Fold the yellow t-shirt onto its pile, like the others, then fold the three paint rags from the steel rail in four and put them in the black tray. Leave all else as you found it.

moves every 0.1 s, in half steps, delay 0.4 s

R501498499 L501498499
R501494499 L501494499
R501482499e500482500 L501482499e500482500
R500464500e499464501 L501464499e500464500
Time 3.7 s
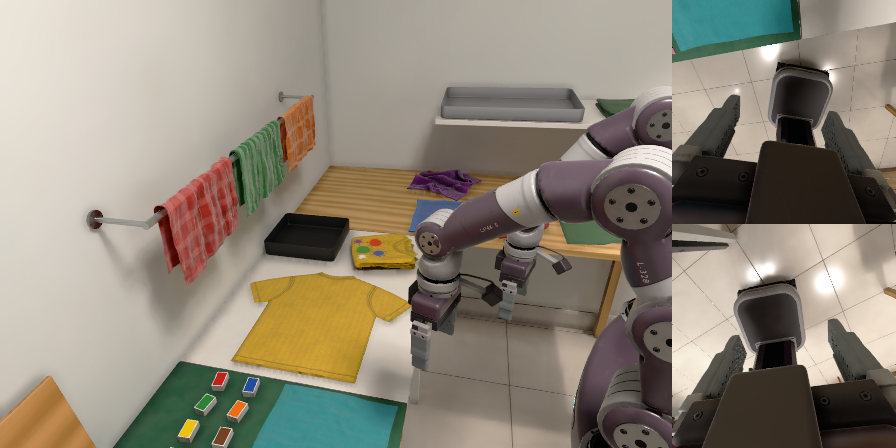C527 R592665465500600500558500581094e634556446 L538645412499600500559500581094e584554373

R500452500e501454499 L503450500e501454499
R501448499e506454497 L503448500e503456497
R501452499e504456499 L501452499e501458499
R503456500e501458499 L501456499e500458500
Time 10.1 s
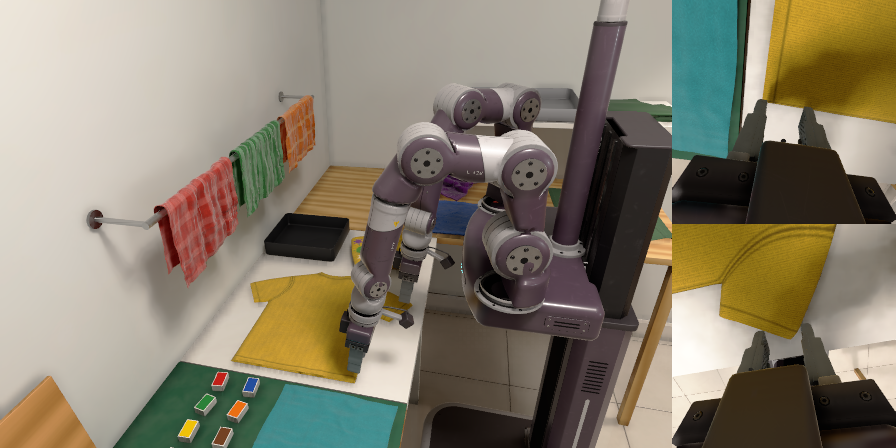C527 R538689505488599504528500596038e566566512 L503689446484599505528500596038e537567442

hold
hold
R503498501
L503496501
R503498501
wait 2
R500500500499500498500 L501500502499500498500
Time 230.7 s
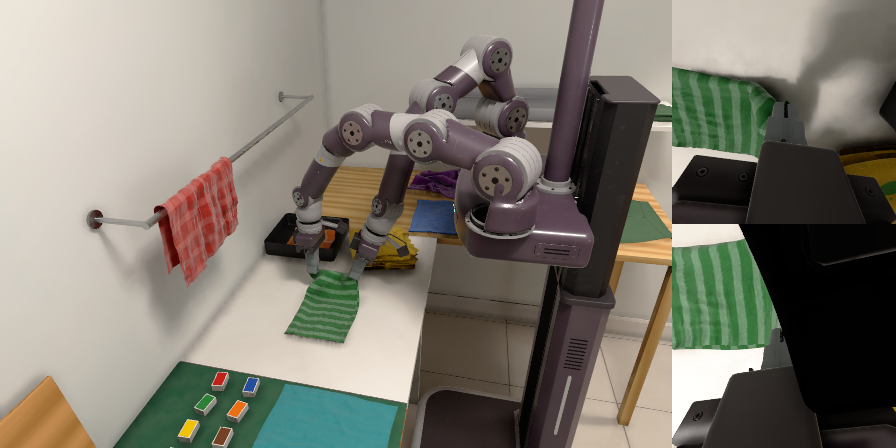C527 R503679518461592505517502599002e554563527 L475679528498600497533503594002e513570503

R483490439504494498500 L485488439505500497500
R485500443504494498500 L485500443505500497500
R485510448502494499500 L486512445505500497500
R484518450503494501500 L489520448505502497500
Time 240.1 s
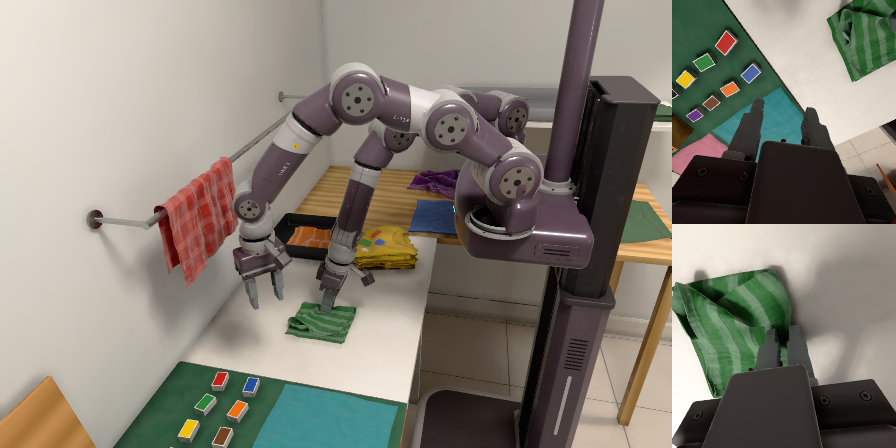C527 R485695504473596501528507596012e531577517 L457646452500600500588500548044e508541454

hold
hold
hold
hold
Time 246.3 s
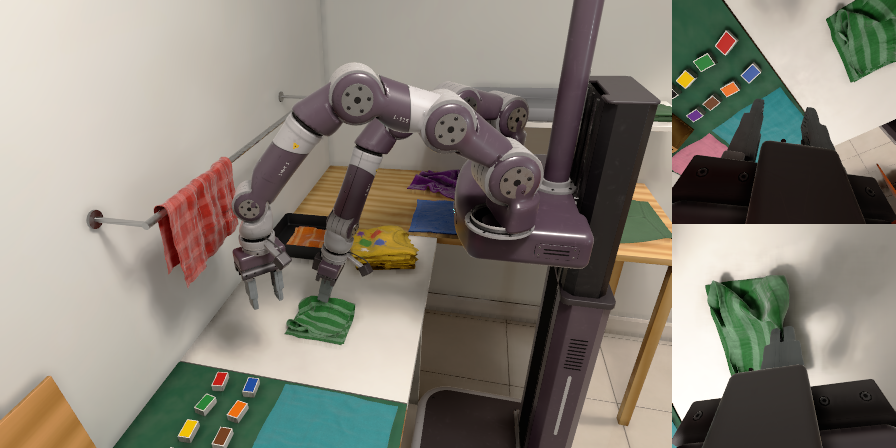C527 R483681500475597505528502596002e533566513 L457646452500600500588500548044e508541454

hold
hold
hold
hold
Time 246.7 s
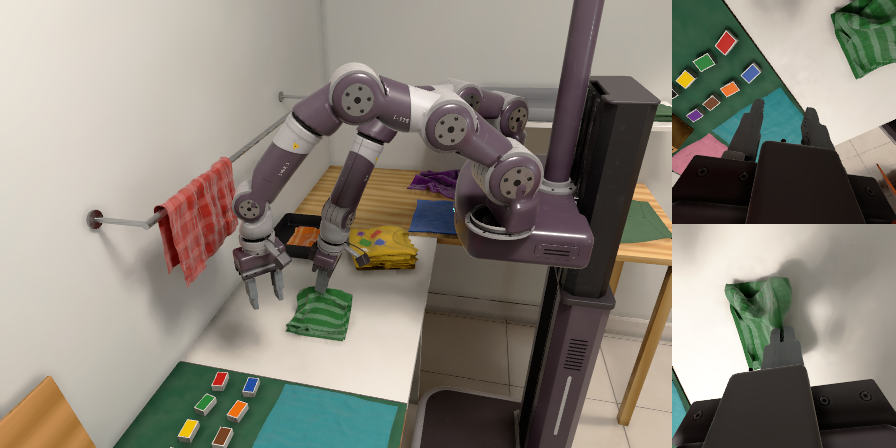C527 R483673498475597508528499596002e534561512 L457646452500600500588500548044e508541454

hold
R500502509502496499500
R497506517504490500500
R494508520506488499500
R494508520506488499500
R493508523506486499500
R492508526506484499500
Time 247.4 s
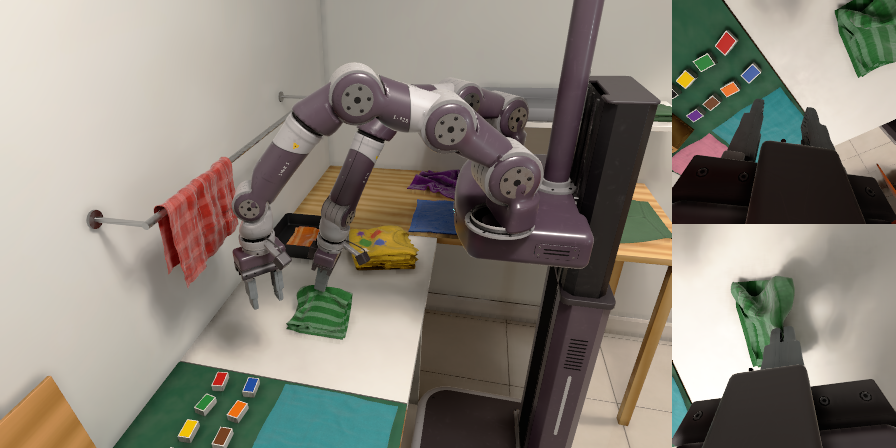C527 R482673499476597509526498597002e533562513 L457646452500600500588500548044e508541454

R490506527506484499500
R487506528507484501500
R486506531507484501500
R486504533506486499500
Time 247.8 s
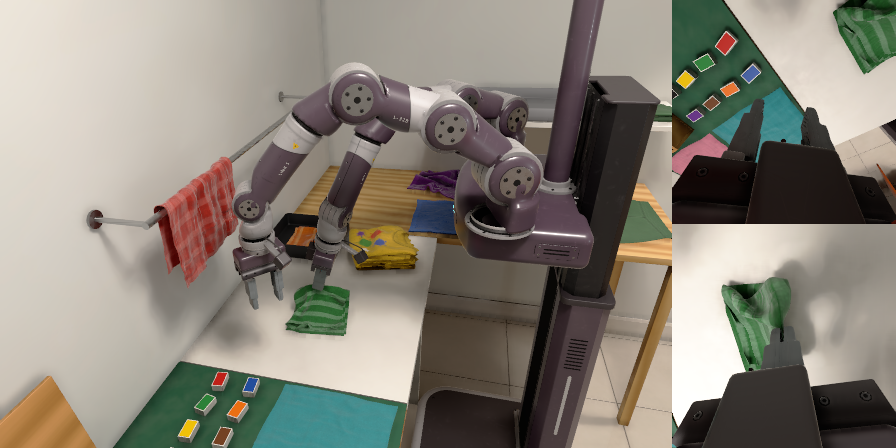C527 R480676504475596511516493598002e532564515 L457646452500600500588500548044e508541454

R484500536506488499500
R480500538506490499500
R477502541505490502500
R475502542505490502500
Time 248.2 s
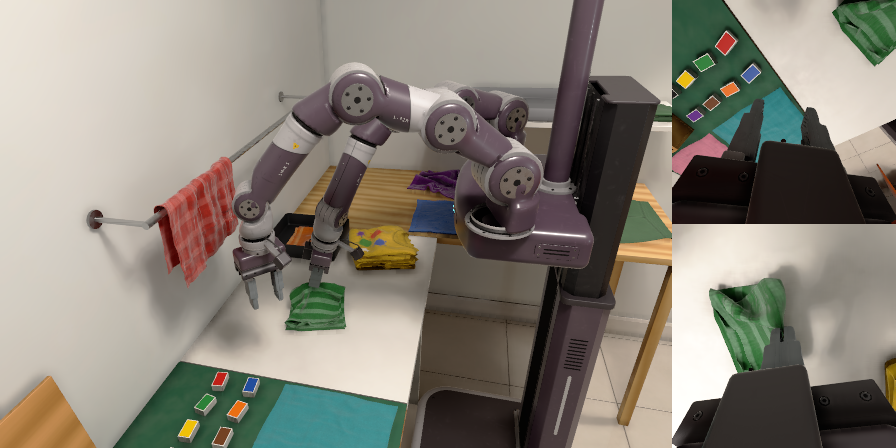C527 R477677510474596513504488599002e530566518 L457646452500600500588500548044e508541454

R474500545505490502500
R473498547505490502500
R476500548504490500500
R478498548504492500500
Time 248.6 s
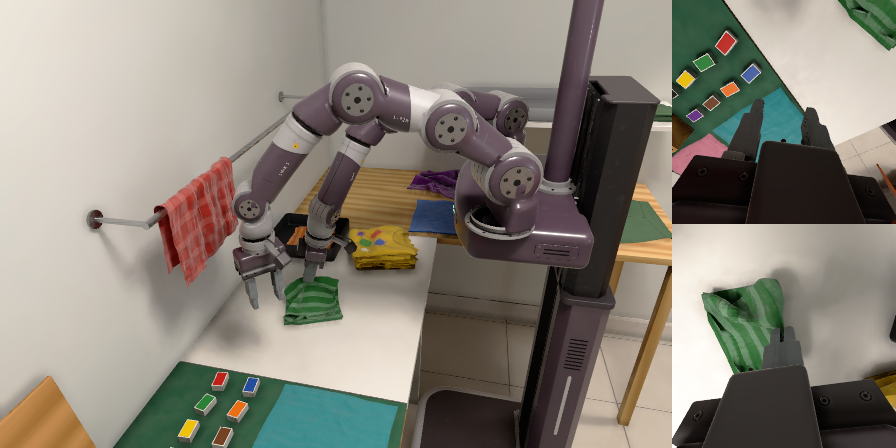C527 R472678518473595514496484599002e528568524 L457646452500600500588500548044e508541454

R479496551504498500500
R481494555503506501500
R484490556503510501500
R486488557503510501500
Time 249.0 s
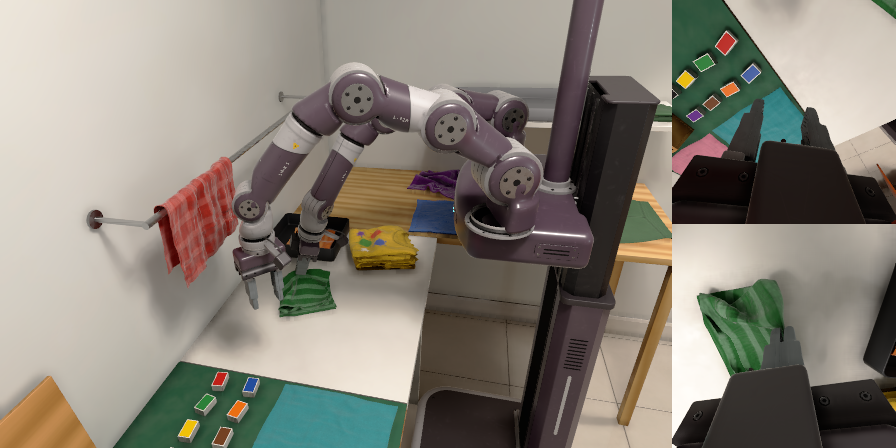C527 R466678528472595516489481597002e525570530 L457646452500600500588500548044e508541454

R487486559503510501500
R492486559501510502500
R495488557501510502500
R499488555502512499500
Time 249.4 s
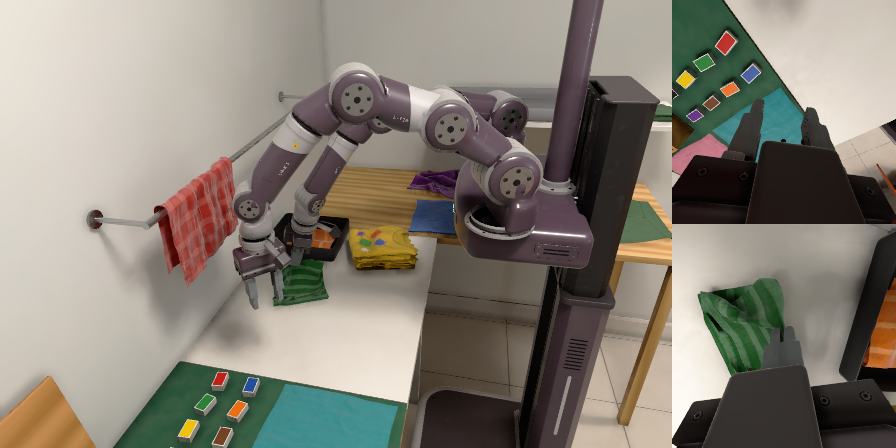C527 R462677540473594519493479597002e524571536 L457646452500600500588500548044e509541454

R503486554502514499500
R506486552500514500500
R509486553500514500500
R511488552500514500500
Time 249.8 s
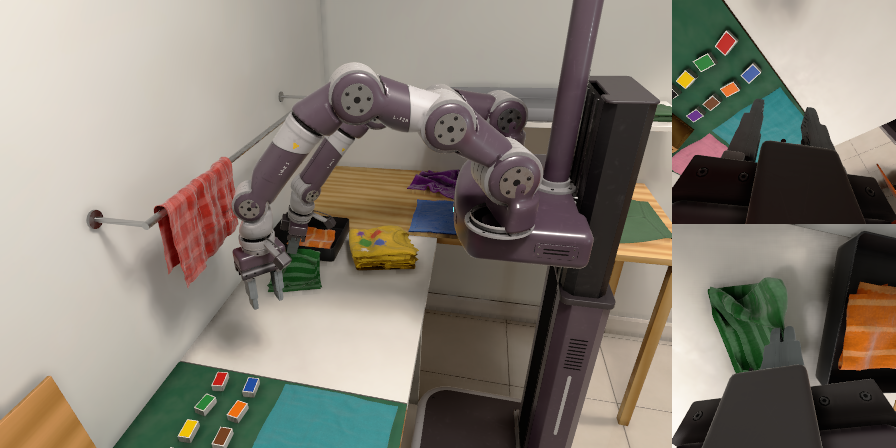C527 R460675552474594522500478598002e523570543 L457646452500600500588500548044e508541454

R513490551501514502500
R514492551501514502500
R514496551500514500500
R514502551502510499500
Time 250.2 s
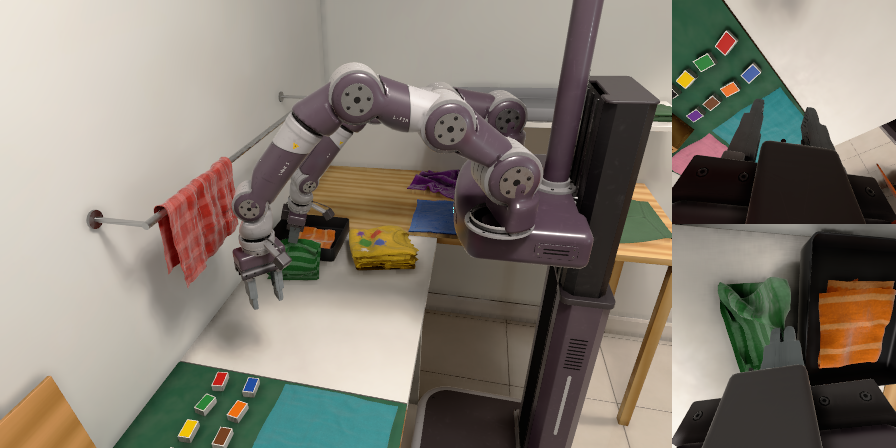C527 R460672563477594524510478597002e523568549 L457646452500600500588500548044e508541454

R514508551502508499500
R516510550500508500500
R518512549500508500500
R518516549500506500500
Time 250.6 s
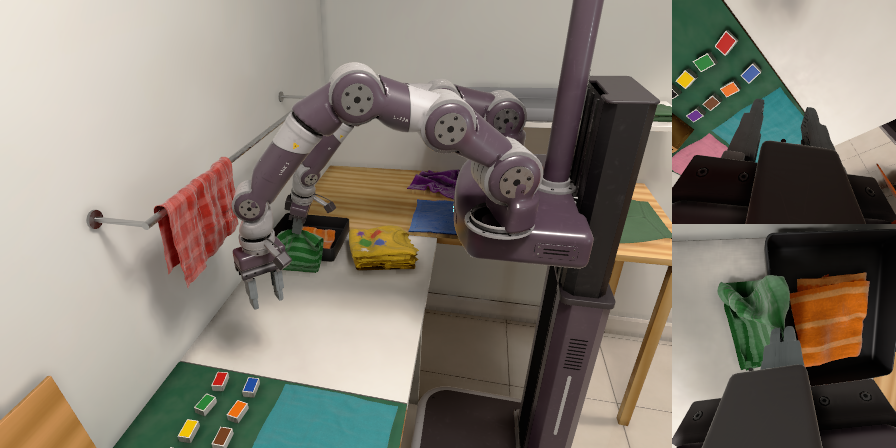C527 R463672574479594526520478595002e524568555 L457646452500600500588500548044e508541454

R517518547501506502500
R516518545
R515518542500502500500
R514518540
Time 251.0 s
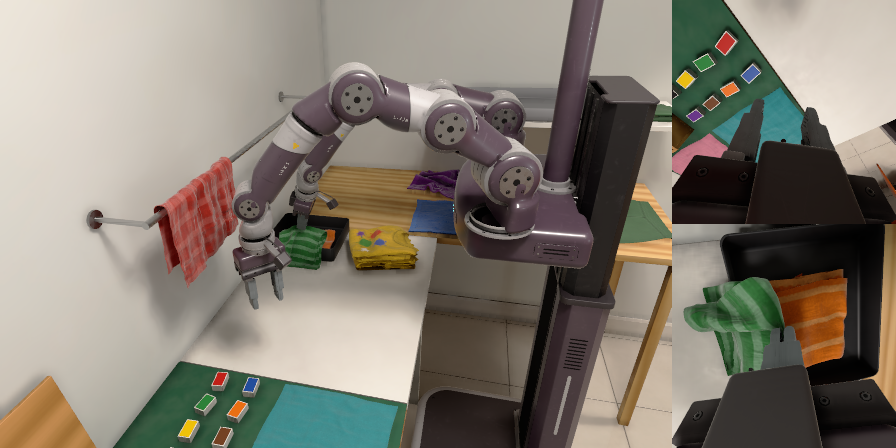C527 R466675585481594528525478594002e524570562 L457646452500600500588500548044e509541454

R513520538498500501500
R512522536
R514522535
R511520533
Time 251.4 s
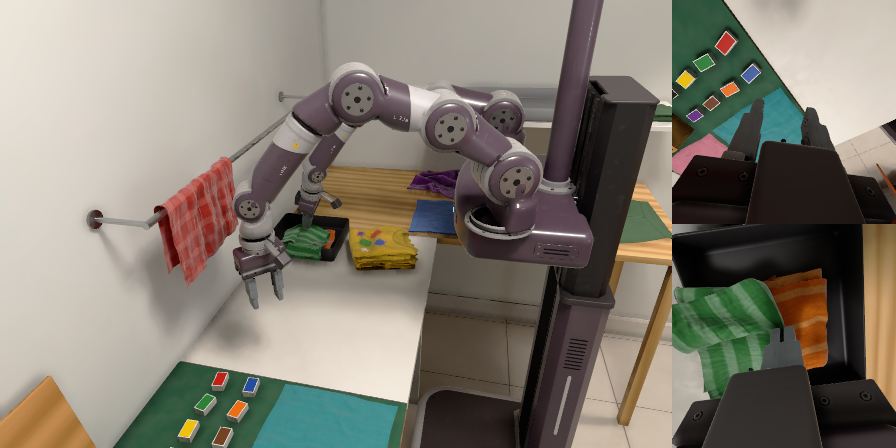C527 R469679594481594528527478594002e525573567 L457646452500600500588500548044e509541454

R510520531
R510518526
R508510516
hold
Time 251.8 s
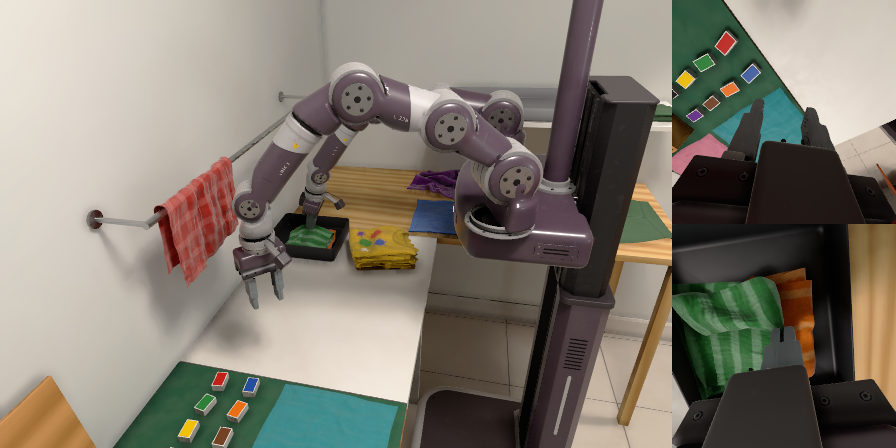C527 R471684602481594527527479594002e526578573 L457646452500600500588500548044e509541454

hold
R502498499498500501500
R502498499
hold
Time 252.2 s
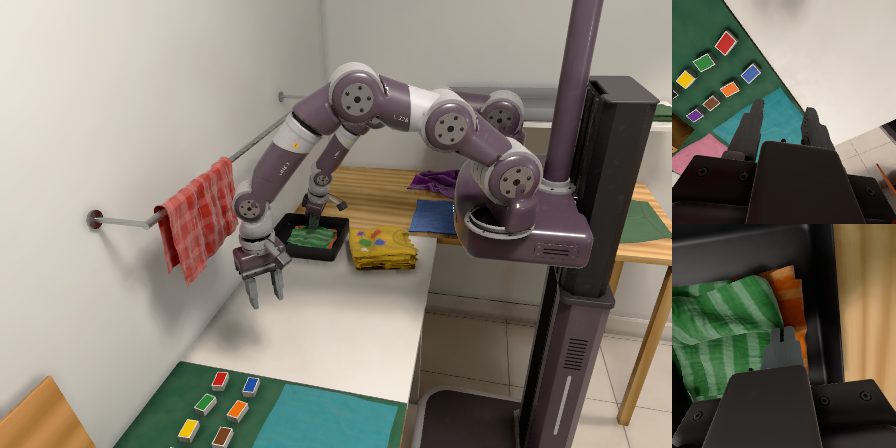C527 R472688607481594527527479594002e527581575 L457646452500600500588500548044e509541454

hold
R504498500500500500512
R503500503500500500522
R504500505
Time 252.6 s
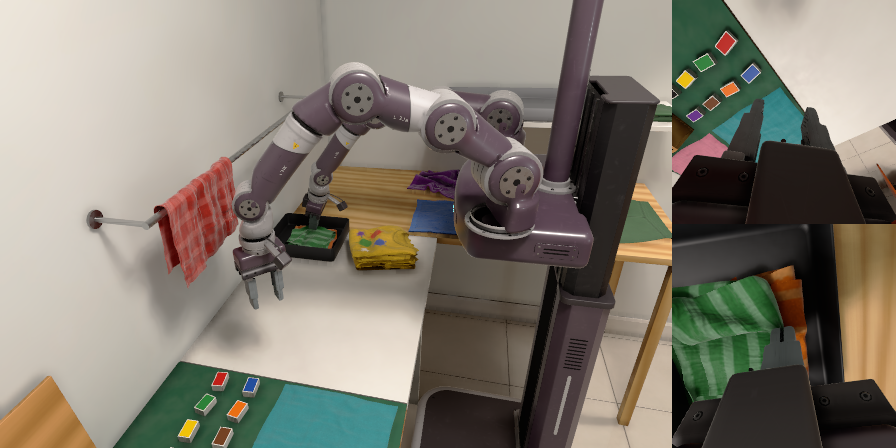C527 R472687607480595526527480594002e527581575 L457646452500600500588500548044e508541454

R505498506
R504496509
R505494511
R506490508
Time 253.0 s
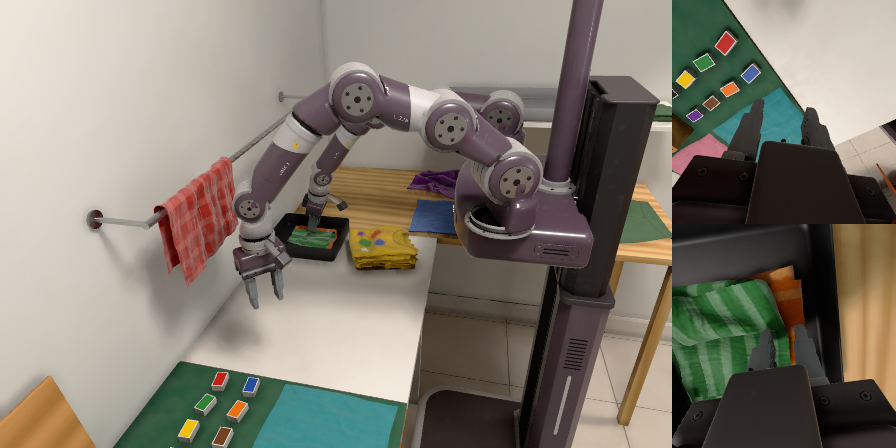C527 R473688607481595526527480594024e527581576 L457646452500600500588500548044e509541454

R504480505
R502466499
R502454495500500500504
R508452490502500499500
